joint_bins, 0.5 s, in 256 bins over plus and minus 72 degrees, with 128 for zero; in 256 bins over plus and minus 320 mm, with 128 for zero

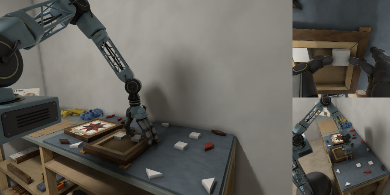R joints -13 55 -37 118 65 30 29, 587 -176 56, -1 -3 -100, -21 -98 4, 42, tips 0 -35 158, 30 95 176, 0 30 161, -30 95 176. Torso joints 665. Base. Camera -181 -535 420, 92 36 -17, 36 -93 -4

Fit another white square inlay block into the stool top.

129 129 129 127 129 127 127 46 128 126 129 128 127 128 128 132 130 128 128 128 128 128 128 128
